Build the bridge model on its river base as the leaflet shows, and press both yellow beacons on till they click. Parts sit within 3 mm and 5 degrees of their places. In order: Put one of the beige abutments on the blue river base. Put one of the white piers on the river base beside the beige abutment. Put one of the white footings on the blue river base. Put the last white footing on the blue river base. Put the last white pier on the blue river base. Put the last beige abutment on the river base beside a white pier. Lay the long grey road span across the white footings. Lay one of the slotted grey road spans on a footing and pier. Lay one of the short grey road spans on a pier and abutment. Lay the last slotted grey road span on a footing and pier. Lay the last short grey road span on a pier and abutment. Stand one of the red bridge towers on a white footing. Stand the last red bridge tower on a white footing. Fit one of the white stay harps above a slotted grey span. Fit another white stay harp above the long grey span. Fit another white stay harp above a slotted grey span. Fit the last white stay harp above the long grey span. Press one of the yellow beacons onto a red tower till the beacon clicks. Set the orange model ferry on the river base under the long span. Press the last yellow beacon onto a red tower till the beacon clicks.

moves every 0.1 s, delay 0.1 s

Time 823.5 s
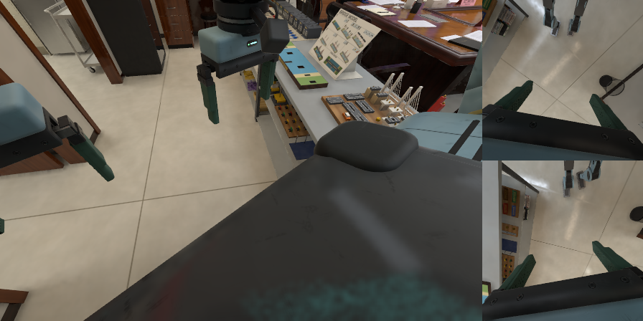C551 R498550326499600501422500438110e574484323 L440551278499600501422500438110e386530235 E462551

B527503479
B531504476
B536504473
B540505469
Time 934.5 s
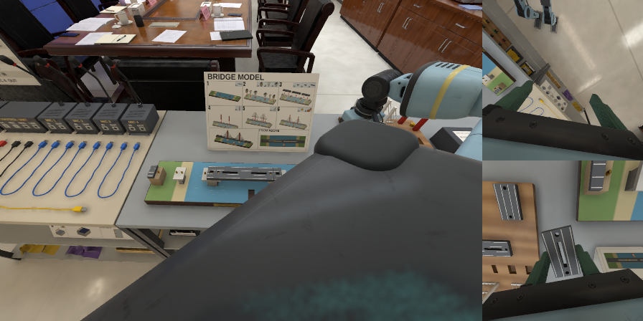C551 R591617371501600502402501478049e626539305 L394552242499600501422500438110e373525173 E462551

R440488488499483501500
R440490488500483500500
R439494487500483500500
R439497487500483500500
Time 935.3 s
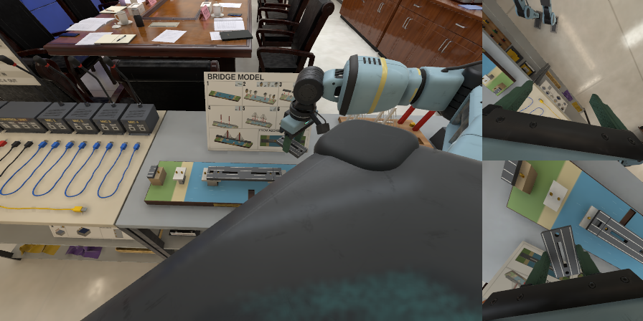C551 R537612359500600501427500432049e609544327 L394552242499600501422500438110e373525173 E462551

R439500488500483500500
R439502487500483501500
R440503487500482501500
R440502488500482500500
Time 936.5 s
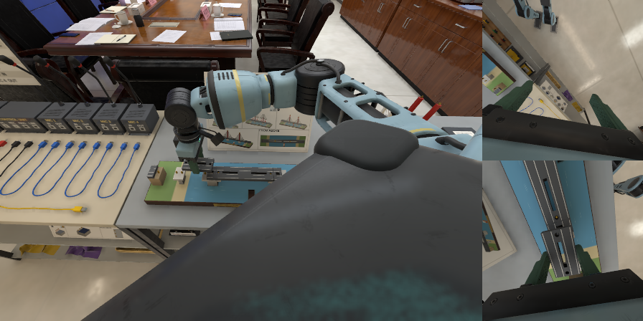C551 R462617343500600501492501400049e540551347 L394552242499600501422500438110e373525173 E462551

R491508498500497501500
R494506499500498500500
R497503500
R499501500
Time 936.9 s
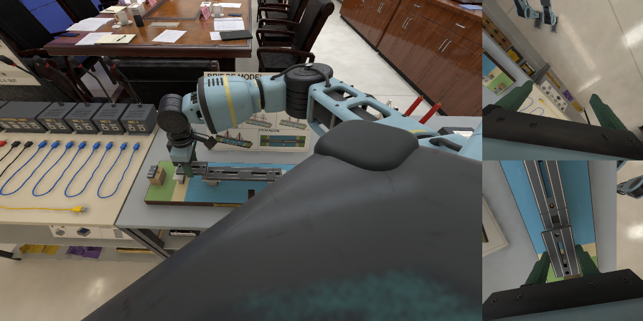C551 R458620342499600500497500400049e534553346 L394552242499600501422500438110e373525173 E462551

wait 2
R500501500
R500502499
R500504499499501500500
R501504499
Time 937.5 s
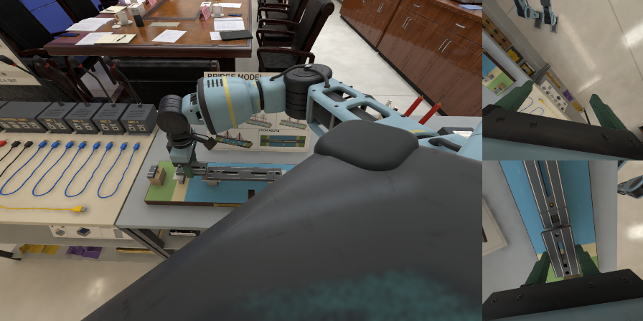C551 R458621342499600501497500400049e534554346 L394552242499600501422500438110e373525173 E462551

R501504500
R500504500
R500505500
R500504500
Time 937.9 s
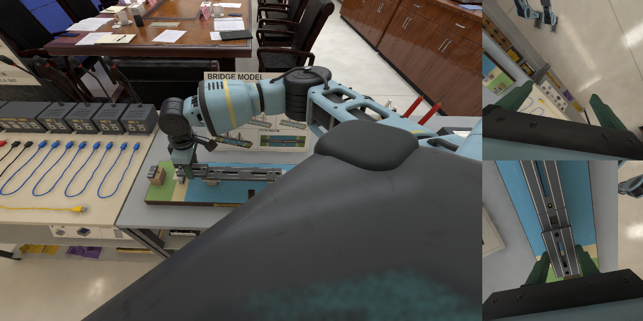C551 R458623342499600500496500400049e534555345 L394552242499600501422500438110e373525173 E462551

R500504500
R500504500
R500505500
R500505500
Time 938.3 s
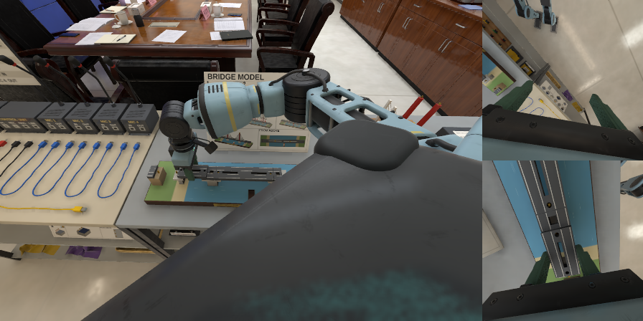C551 R458625342499600500496500400049e534556345 L394552242499600501422500438110e373525173 E462551

hold
R500501500
hold
hold
R500501500500500500515
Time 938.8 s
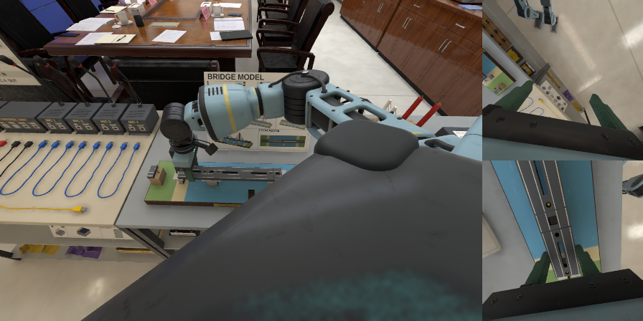C551 R458626342499600500496500400049e534557345 L394552242499600501422500438110e373525173 E462551

hold
hold
hold
R500497500
R500493500
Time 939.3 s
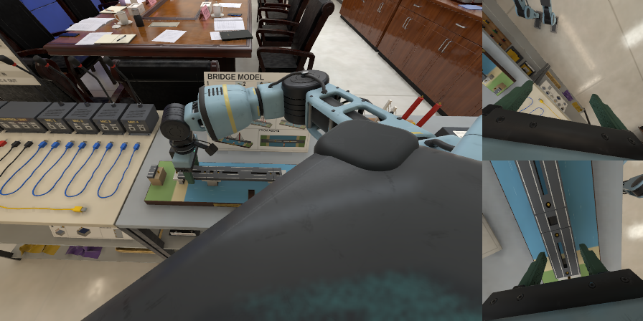C551 R458626342499600500496500400064e534557345 L394552242499600501422500438110e373525173 E462551

R501487500
R503482500
R509478500
R517476500e518485505
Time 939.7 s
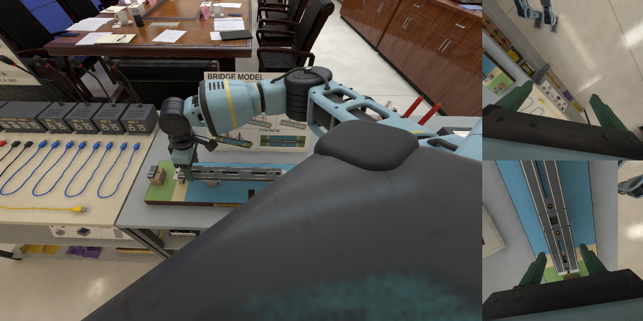C551 R459621342499600500496500400064e535554346 L394552242499600501422500438110e373525173 E462551

R532480500500499500500e533486506
R550488500e550491505
R562496499e561495502
R565498499e564495497
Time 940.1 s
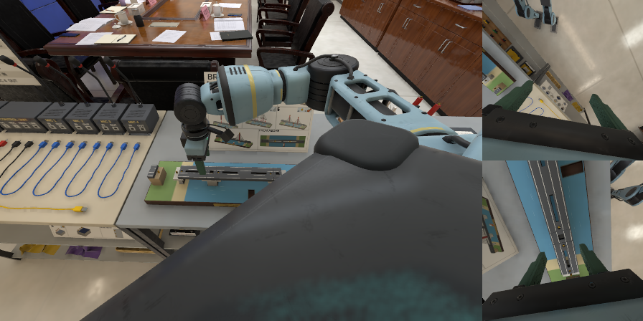C551 R472613343499600500497500400064e549549348 L394552243499600501422500438110e373525173 E462551

R565500499499499499500
R565501500
R565502500500499500500
R565501499500499500500
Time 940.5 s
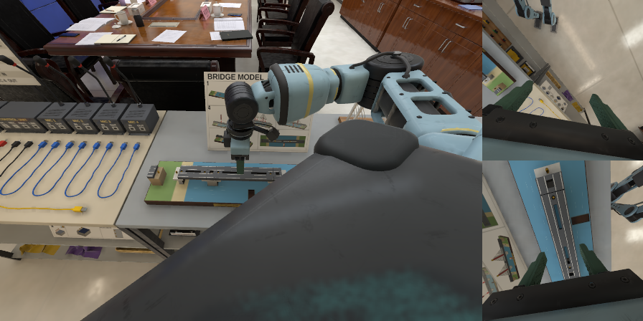C551 R501612342499600500497500400064e578547345 L394552242499600501422500438110e373525173 E462551

R565501499499499499500
R564502499
R565502499
R565502500500499500500
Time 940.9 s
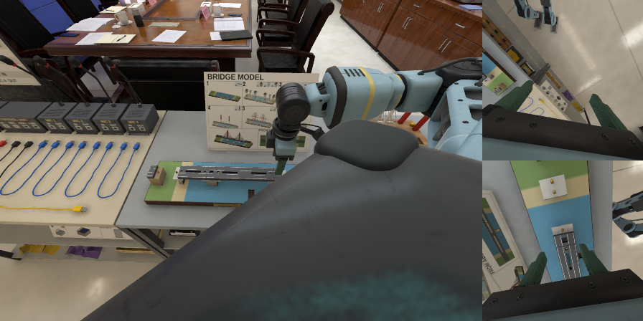C551 R530613342499600500499500400064e605544330 L394552242499600501422500438110e373525173 E462551

R564503500
R564503499e537490446
R564503499500499499500e530491447
R563503500e523491450
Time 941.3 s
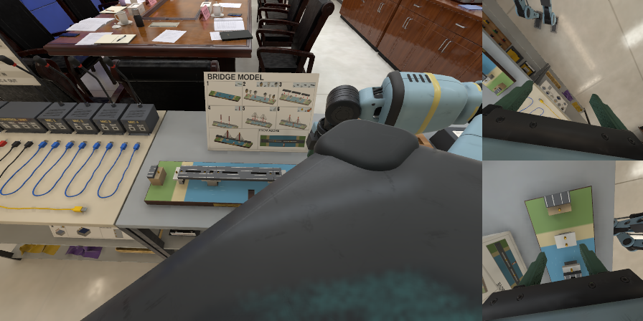C551 R559614342499600500500500400064e625539307 L394552242499600501422500438110e373525173 E462551

R564504500e518490452
R564505499499499500500e513491457
R564506500e509492463
R564506500e506494469
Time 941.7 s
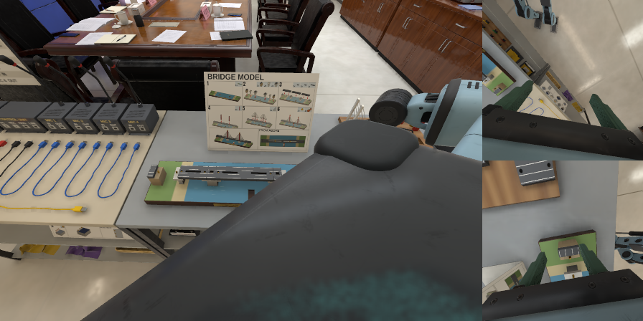C551 R587616342499600500501500400064e634535286 L394552242499600501422500438110e373525173 E462551

R564507500e504497474
R563507500501499499500e503499478
R564507500e501501486
R564507500500499500500e501504491
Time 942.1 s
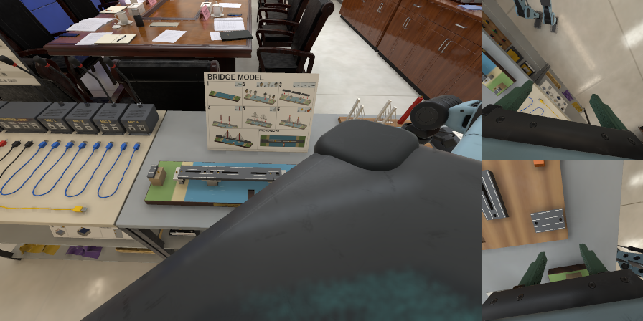C551 R616619342500600500502500400064e636534275 L394552242499600501422500438110e373525173 E462551

R564508500500499500500e501507496
R564508500e501509501
R564508500500499499500e500512506
R564508500
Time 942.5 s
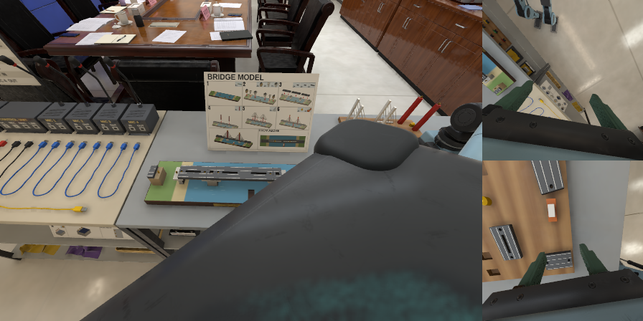C551 R644623342499600500503500400064e636537273 L394552243499600501422500438110e373525173 E462551

R559509501500499499500
R551511501
R538511502501499499500
R524511502
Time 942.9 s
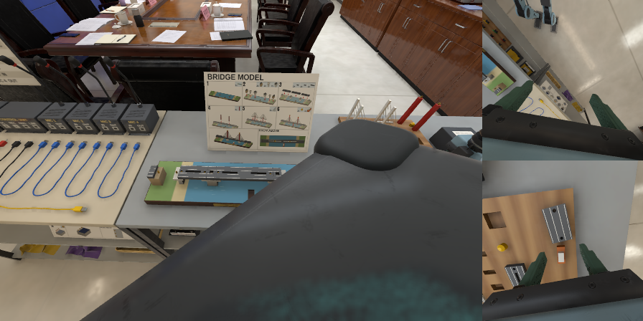C551 R670627342499600500504500400064e635544280 L394552242499600501422500438110e373525173 E462551

R514510501
R508508501
R505505501
hold
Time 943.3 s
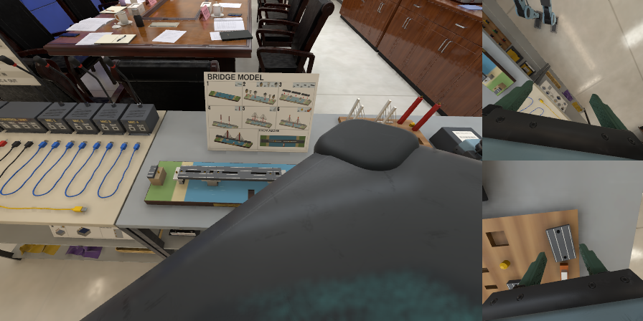C551 R678631342500600501505501400064e634549285 L394552242499600501422500438110e373525173 E462551

hold
hold
R500503500500499500500
R500507500
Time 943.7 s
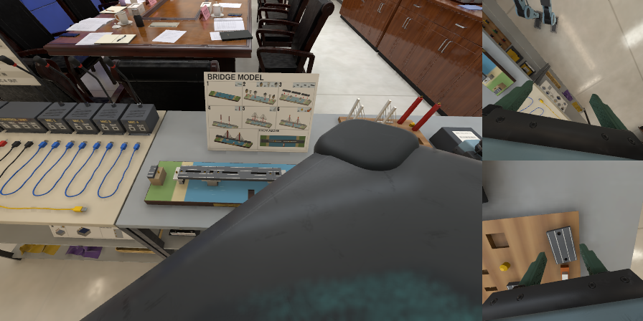C551 R679632342500600500505500400064e633550286 L394552242499600501422500438110e373525173 E462551

R500511500
R500513500
R500512500
R500509500
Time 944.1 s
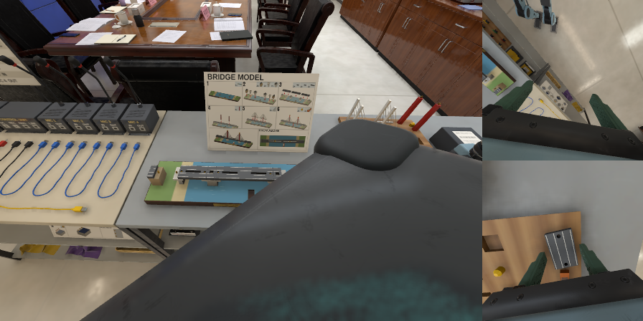C551 R679637342500600500506500400064e633552287 L394552242499600501422500438110e373525173 E462551

R500506500
R500504500
hold
hold
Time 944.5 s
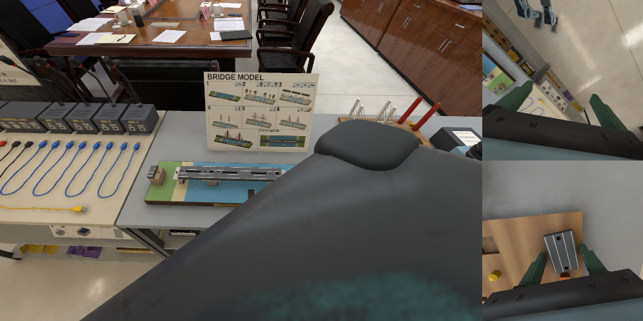C551 R679640342500600500506500400064e632554289 L394552242499600501422500438110e373525173 E462551

hold
R500500500499500500460
R500500500499500500460
R500500500500500500460
R500500500500500500460
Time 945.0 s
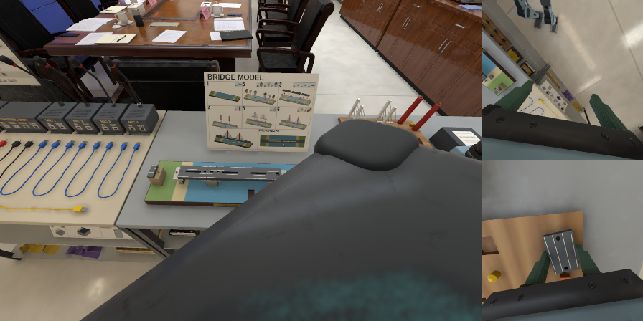C551 R679640342500600500506500400050e632555289 L394552242499600501422500438110e373525173 E462551

R500500500500500500490
R500500500500500500490
R500500500500500500490
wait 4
R500496500
R499490500
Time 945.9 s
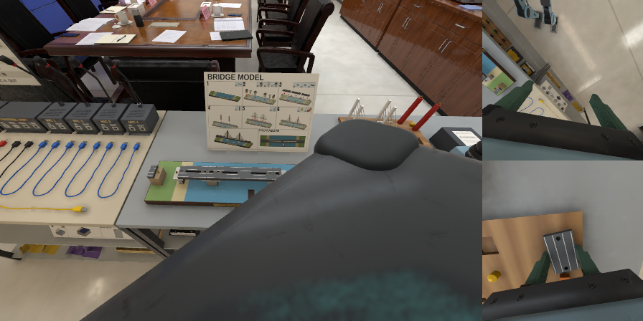C551 R678639342500600500506500400049e632555289 L394552242499600501422500438110e373525173 E462551

R498485499
R496481499
R489477500
R479474500500500501500
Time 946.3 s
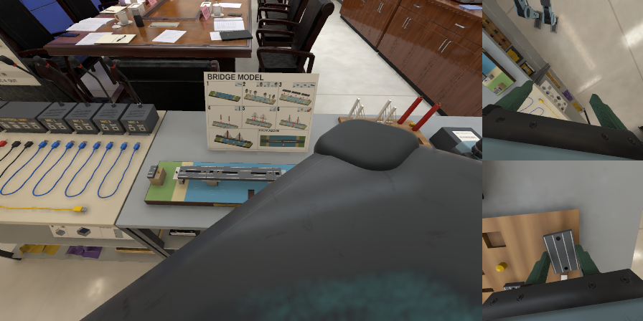C551 R677632342500600500506500400049e633550286 L394552242499600501422500438110e373525173 E462551

R464479500500501501500
R452486500
R444490500
R439492500
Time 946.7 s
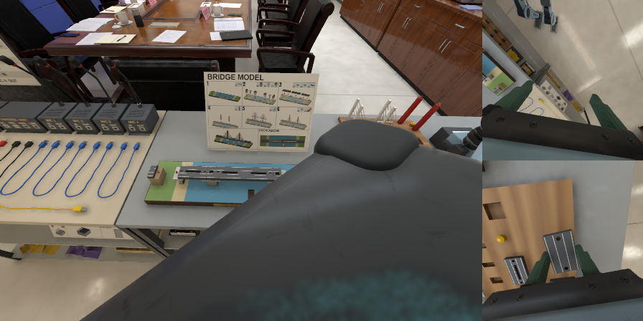C551 R660623342500600500505500400049e636540277 L394552243499600501422500438110e373525173 E462551

R437493501500501501500
R436493501
R436493500e499494502
R437493500500501500500e499497506
